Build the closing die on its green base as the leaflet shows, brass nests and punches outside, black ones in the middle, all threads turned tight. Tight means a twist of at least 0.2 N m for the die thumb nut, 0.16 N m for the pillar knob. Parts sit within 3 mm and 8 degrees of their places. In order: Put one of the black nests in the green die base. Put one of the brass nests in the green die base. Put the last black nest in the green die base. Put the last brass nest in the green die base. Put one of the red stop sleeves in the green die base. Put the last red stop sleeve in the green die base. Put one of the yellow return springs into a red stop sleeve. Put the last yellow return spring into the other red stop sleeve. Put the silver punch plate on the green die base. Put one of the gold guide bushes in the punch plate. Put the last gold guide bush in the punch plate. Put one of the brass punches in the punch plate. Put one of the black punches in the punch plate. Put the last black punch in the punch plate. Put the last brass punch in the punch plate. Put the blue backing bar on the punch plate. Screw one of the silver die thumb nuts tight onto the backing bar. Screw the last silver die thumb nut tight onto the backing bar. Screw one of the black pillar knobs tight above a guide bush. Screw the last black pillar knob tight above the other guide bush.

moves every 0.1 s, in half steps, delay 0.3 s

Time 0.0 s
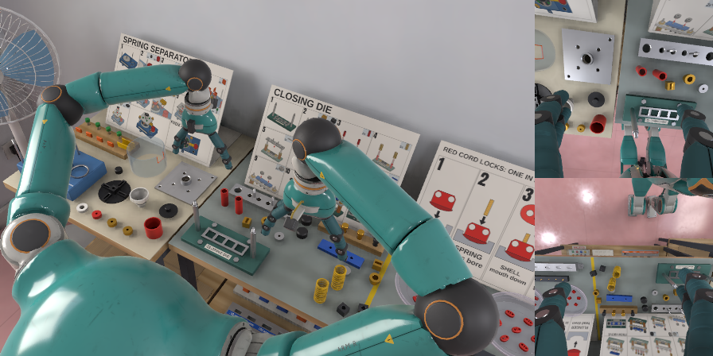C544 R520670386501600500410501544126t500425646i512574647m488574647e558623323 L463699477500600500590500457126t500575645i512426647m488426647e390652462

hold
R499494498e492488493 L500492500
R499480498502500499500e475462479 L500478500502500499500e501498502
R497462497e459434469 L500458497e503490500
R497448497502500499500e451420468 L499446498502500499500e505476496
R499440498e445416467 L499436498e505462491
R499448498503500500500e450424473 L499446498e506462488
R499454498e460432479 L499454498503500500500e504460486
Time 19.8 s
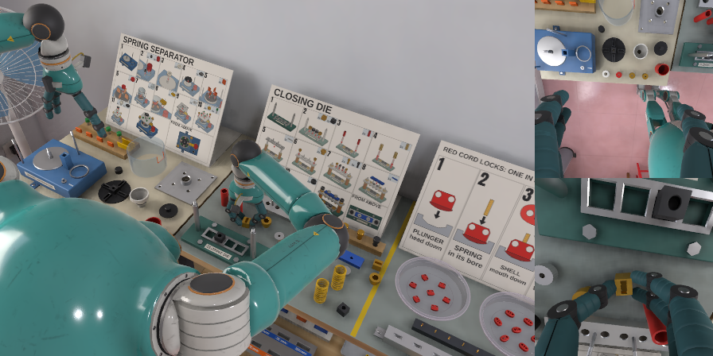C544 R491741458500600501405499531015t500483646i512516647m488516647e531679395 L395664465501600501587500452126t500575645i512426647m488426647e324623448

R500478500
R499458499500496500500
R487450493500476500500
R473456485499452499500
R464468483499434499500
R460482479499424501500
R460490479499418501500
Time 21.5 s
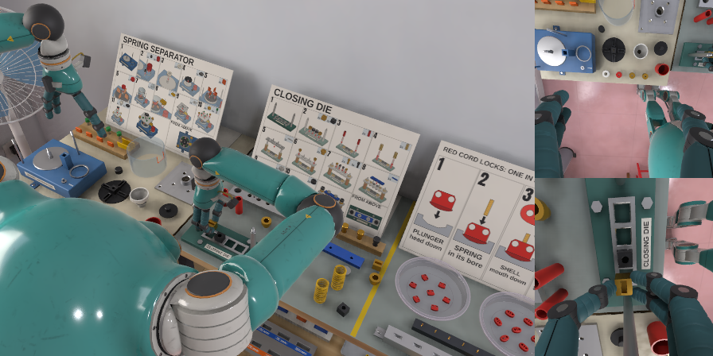C544 R468731445499600500450499413015t500483645i512516647m488516647e528672401 L395664465501600501588500452126t500575645i512426647m488426647e324623448

hold
R499506501499504499500
R499514504497508497500
R499516504
R501514501
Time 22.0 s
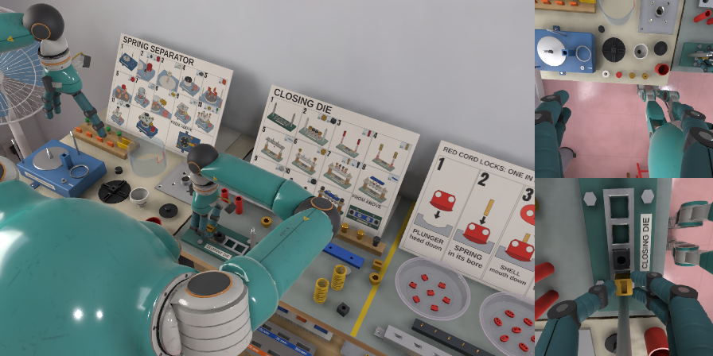C544 R467734445499600500451499413015t500483645i512516647m488516647e527673400 L395664465501600501587500452126t500575645i512426647m488426647e324623448

R500508500
hold
hold
R500500500t500508497i500493498m500493498
Rt500503499i500498499m500498499
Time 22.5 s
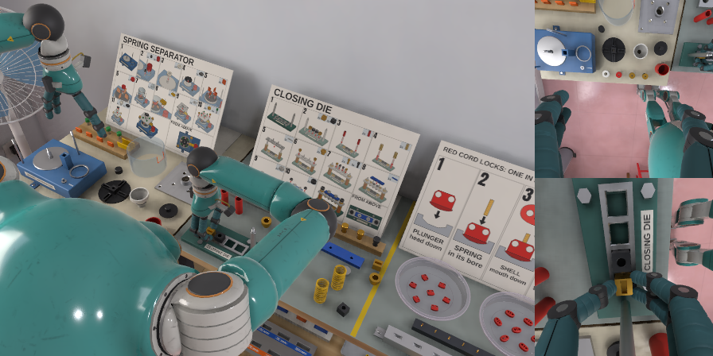C544 R467737445500600498448498415015t500484645i512516647m488516647e526675401 L395664465500600501588500452126t500575645i512426647m488426647e324623448

Rt500499500i500501500m500501500
Rt500498500i500502500m500502500
Rt500497500i500503500m500503500
Rt500496500i500504500m500505500
Ri500504500
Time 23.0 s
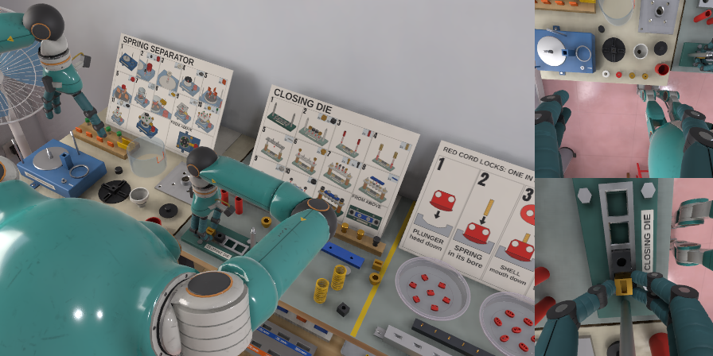C544 R467737446500600498448499415018t500482646i512517647m488517647e526675401 L395664465501600501587500452126t500575645i512426647m488426647e324623448

hold
Rm500501500
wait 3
R500476500500496500500t500499500i500501500m500501500
R503452497500488500500
R510432493500478500500
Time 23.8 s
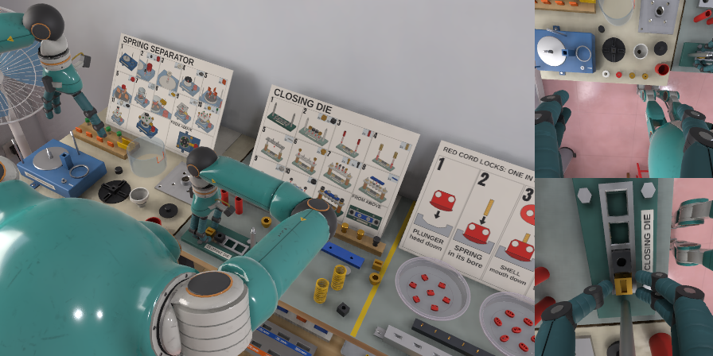C544 R467737445500600498448499415027t500478646i512522647m488522647e526675401 L395664465501600501587500452126t500575645i512426647m488426647e324623448

R519424485499468499500
R533426479499460499500
R546434472500454500500
R560444460499444501500
R571452454499436501500
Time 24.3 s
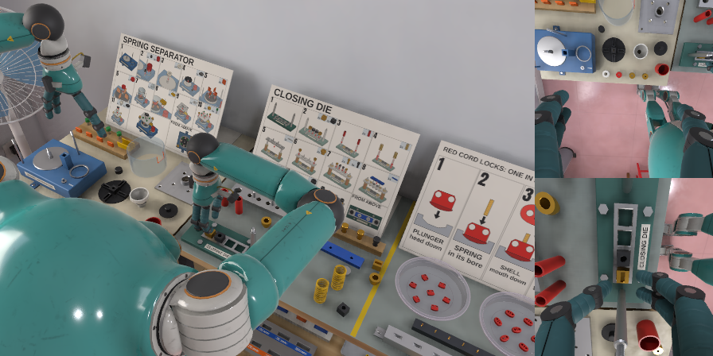C544 R470724444501600499462499407028t500477646i512522647m488523647e529667401 L395664465501600501587500452126t500575645i512426647m488426647e324623448

R579462448497428500500
R585472445499420499500
R589480443500414500500
R587488445499414501500
R586494444497414500500
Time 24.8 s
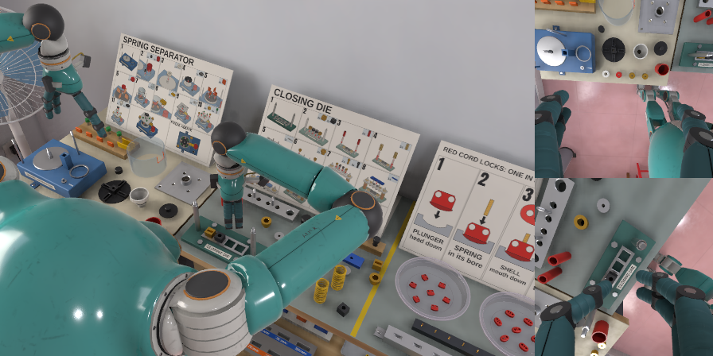C544 R486709433501600499516499401029t500477646i512523647m488523647e545657389 L395664465501600501587500452126t500575645i512426647m488426647e324623448

R585498445497414500500
R583502446497414500500
R585506445499414501500
R587512445500414500500
R589518443500414500500
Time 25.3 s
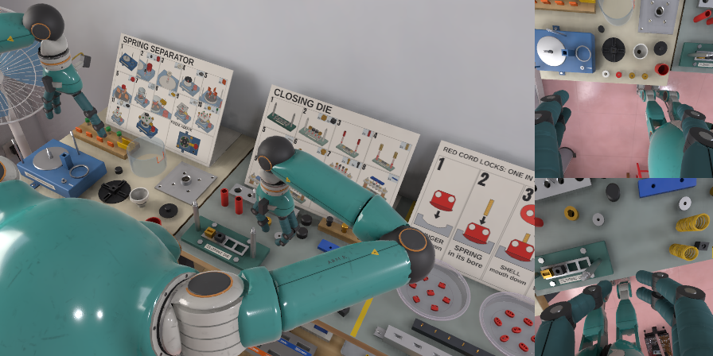C544 R510706418501600500582499442029t500477646i512523647m488523647e559653363 L395664465501600501587500452126t500575645i512426647m488426647e324623448

R587528445499418499500
R582536448499426499500
R572546455499436501500
R560556463499446501500
R546566472499454499500
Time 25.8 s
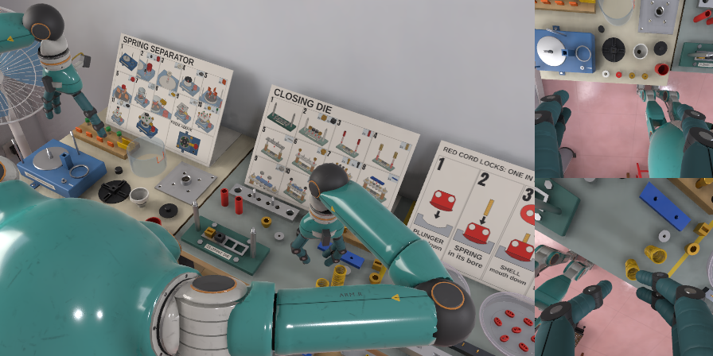C544 R533710403501600501599499517029t500477646i512523647m488523647e564648335 L395664465501600501587500452126t500575645i512426647m488426647e324623448

R533570479500460497500
R518564490500470500500
R508552494500482500500e501514501
R503530497500490500500
R501510501
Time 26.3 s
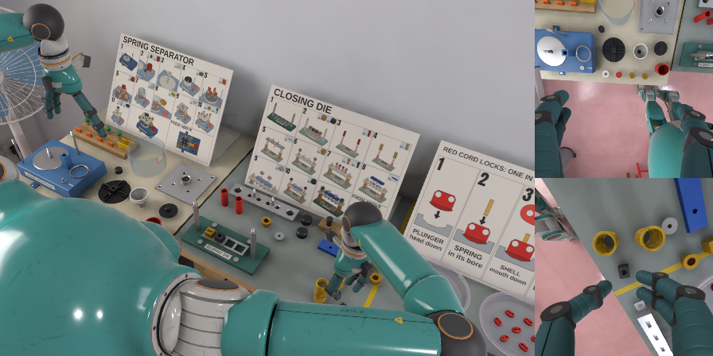C544 R548726394501600500579500562029t500477646i512523647m488523647e563648323 L395664465501600501588500452126t500575645i512426647m488426647e324623448

hold
hold
R497514497
R494528497
R494534497
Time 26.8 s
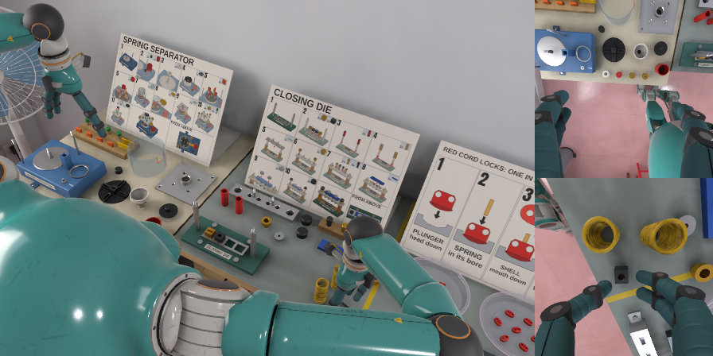C544 R550733393501600500573500569029t500477646i512523647m488523647e563650324 L395664465501600501587500452126t500575645i512426647m488426647e324623448

R499530499
R500520500
hold
hold
Rt500505500i500495500m500495500
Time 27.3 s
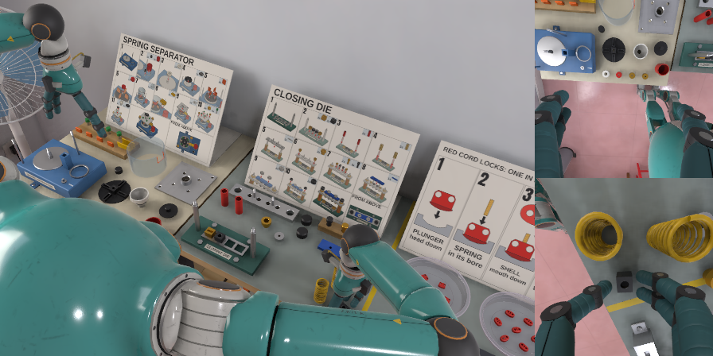C544 R549740392500600500573500569029t500477646i512523647m488523647e563654325 L395664465501600501587500452126t500575645i512426647m488426647e324623448

Rt500506500i500494500m500494500
Rt500506500i500494500
Rt500506500i500494500m500494500
Rt500503500i500494500m500494500
Rt500503499i500497499m500498499
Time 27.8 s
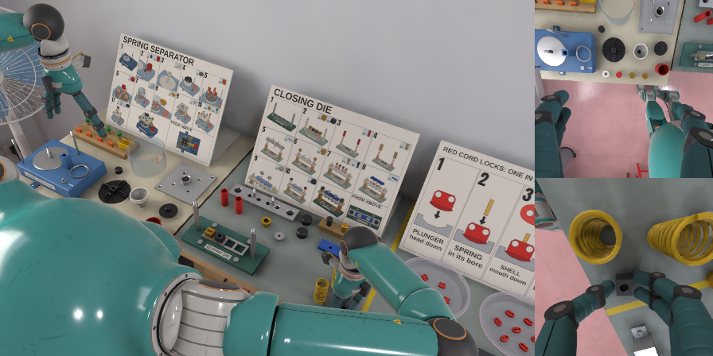C544 R549741393500600500573500569020t500481646i512518647m488519647e563654325 L395664465501600501587500452126t500575645i512426647m488426647e324623448

R500500500501500501500t500507497i500495498m500495498
Rt500512495i500492496m500493496
Rt500512495m500492497
Rt500512495i500490496m500491497
hold
hold
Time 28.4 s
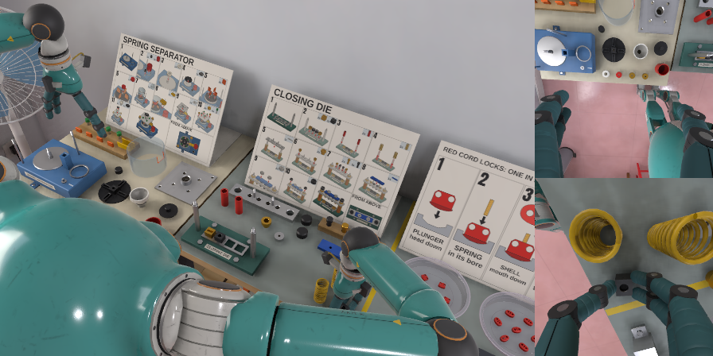C544 R549741393500600500573500569015t500484646i512516647m488516647e563654325 L395664465501600501587500452126t500575645i512426647m488426647e324623448

R500476500
R496452502
R490430507500498500500
R482420510500496500500
R472418518500494500500
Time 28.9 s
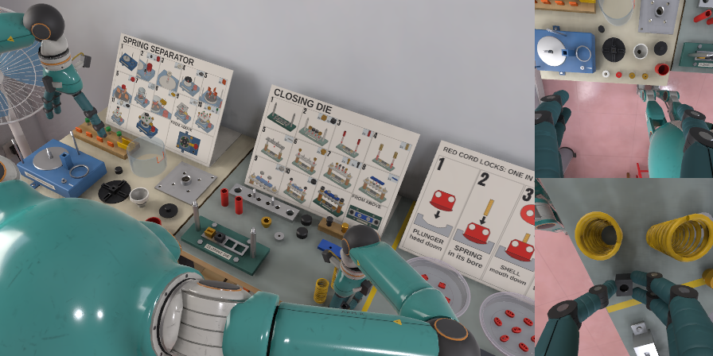C544 R549737393500600500573500569015t500484645i512516647m488516647e563653324 L395664465500600501587500452126t500575645i512426647m488426647e324623448

R463426525499494499500
R450438536499494501500
R439446542499494501500
R428454548500492500500e504508572
R420462553500490500500e500512588
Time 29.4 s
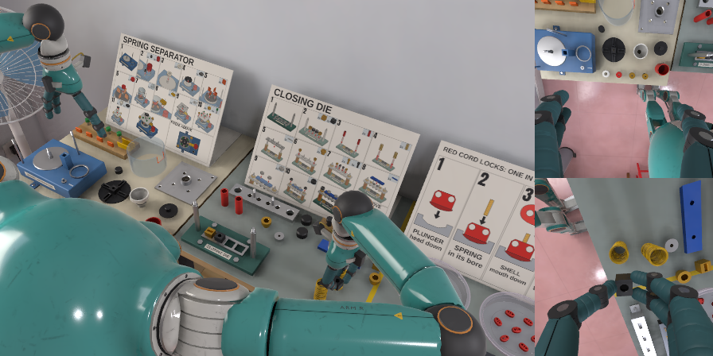C544 R542717397501600500570499572015t500484645i512516647m488516647e563646326 L395664465500600501587500452126t500575645i512426647m488426647e324623448

R410472561500490500500e492520608
R402482567499490501500e483524621
R399488570500488500500
R397494571500488500500
R396498570500488500500
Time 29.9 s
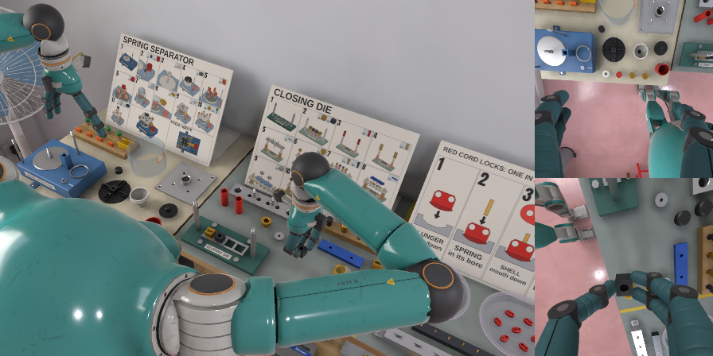C544 R520707412500600500564500577015t500484645i512516647m488516647e563650347 L395664465500600501588500452126t500575645i512426647m488426647e324623448

R397500568500490500500
R411504559500492500500
R428516548500492500500
R447544536501494501500
R461574527501494501500
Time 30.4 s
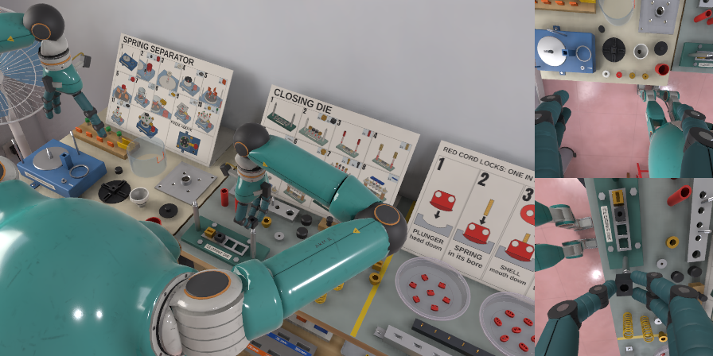C544 R492706430500600500556500583015t500484645i512516647m488516647e551655380 L395664465500600501588500452126t500575645i512426647m488426647e324623448

R476596516501494501500
R488602510
R496584504
R499558501500498500500
R500528500
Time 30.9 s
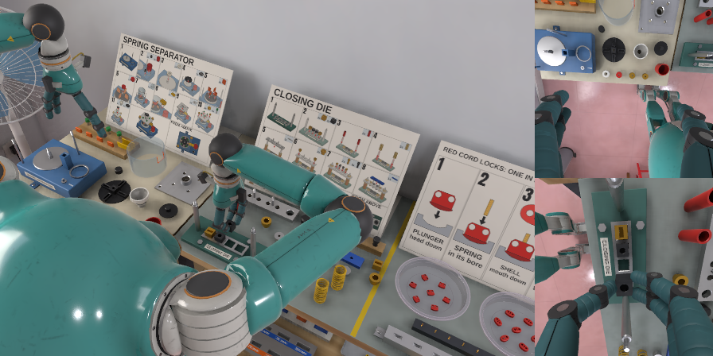C544 R481723438500600499551501586015t500484645i512516647m488516647e540664393 L395664465500600501587500452126t500575645i512426647m488426647e324623448

R499510499
hold
hold
R503504497503500500500
R503510494504500498500
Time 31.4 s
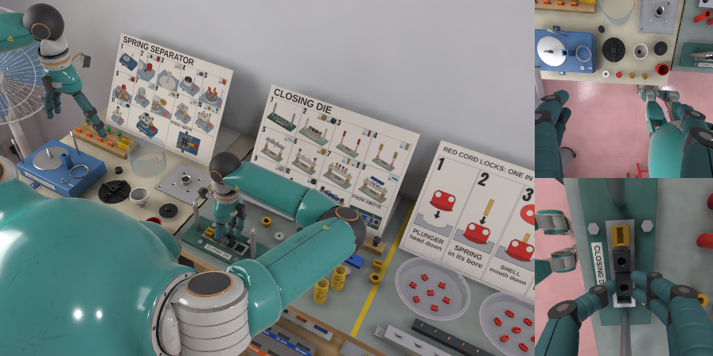C544 R480734438500600499550501587015t500484645i512516647m488516647e538671392 L395664465501600501587500452126t500575645i512426647m488426647e324623448

R501514496
R500512500
R500508500
hold
R500500500
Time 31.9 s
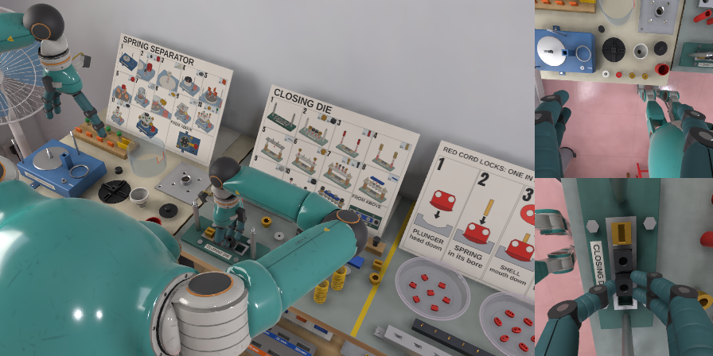C544 R481736438500600501550499587015t500484645i512516647m488516647e539672391 L395664465501600501588500452126t500575645i512426647m488426647e324623448

hold
Rt500509497i500493498m500493498
Rt500503499i500498499m500498499
Rt500499500i500501500m500501500
Rt500498500i500502500m500502500
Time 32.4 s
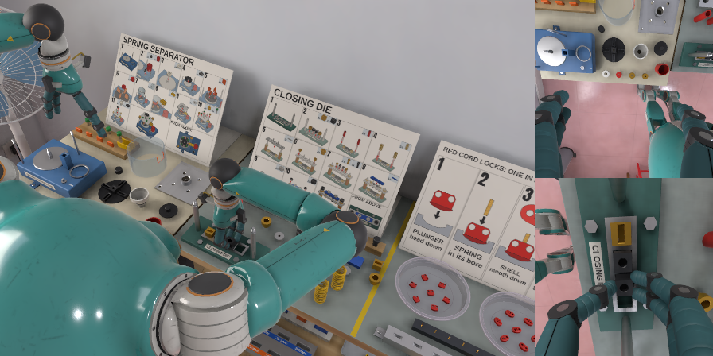C544 R481737438500600501550499587015t500484645i512516647m488516647e539672391 L395664465501600501587500452126t500575645i512426647m488426647e324623448

Rt500497500i500503500m500503500
Rt500496500i500504500m500504500
Rt500496500
hold
hold
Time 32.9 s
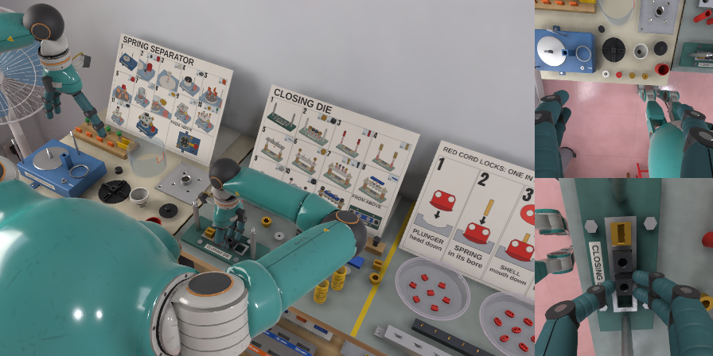C544 R481737438500600501550499587021t500481646i512519647m488519647e539672391 L395664465501600501587500452126t500575645i512426647m488426647e324623448

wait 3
R501478499499508499500t500498500i500502500m500502500
R504454498500518500500
R513434498500536500500
R525428496500552500500
R541430494500566500500
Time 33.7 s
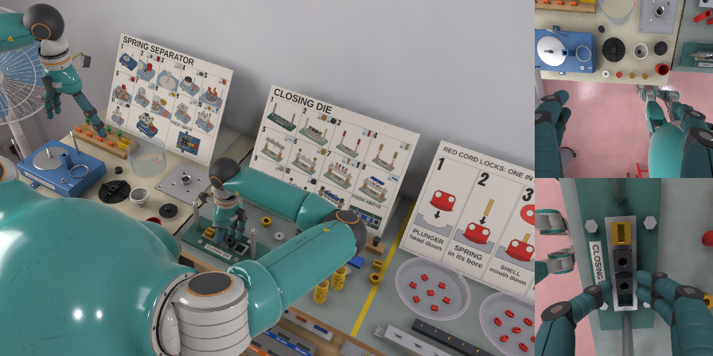C544 R481735438501600501552499586028t500477646i512522647m488522647e539672391 L395664465500600501587500452126t500575645i512426647m488426647e324623448

R554440493500574500500
R561454491500580500500
R562464490500582500500
R562474490500582500500
R563480491500582500500
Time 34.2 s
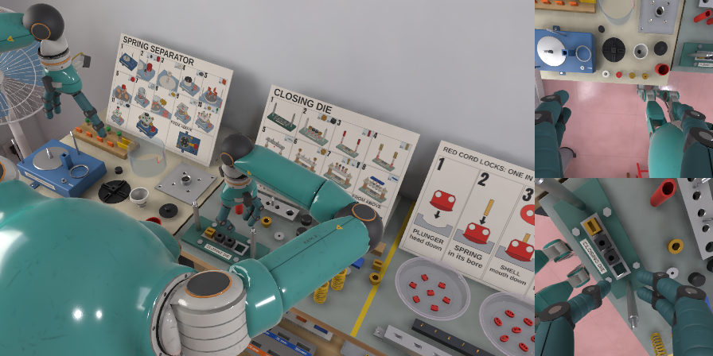C544 R489718437501600501587499549031t500476646i512523647m488524647e545663387 L395664465501600501587500452126t500575645i512426647m488426647e324623448

R563484491500584500500
R561486491500584500500
R561492491500584500500
R559494493500582500500
R558496491500582500500
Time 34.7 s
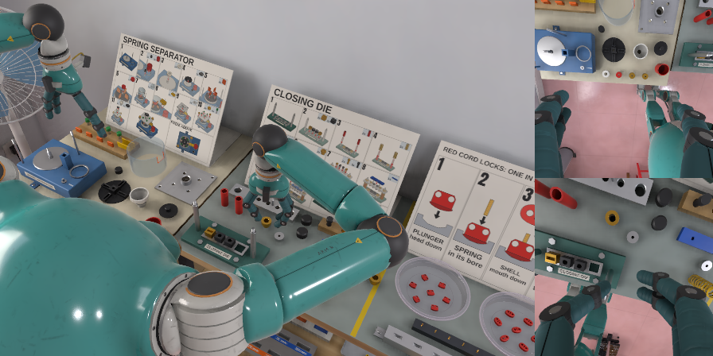C544 R505711434501600500598499483031t500476646i512524647m488524647e553660377 L395664465501600501587500452126t500575645i512426647m488426647e324623448

R555496491500584500500
R556498493500584500500
R558500491500582500500
R556500490500582500500
R558500491500584500500
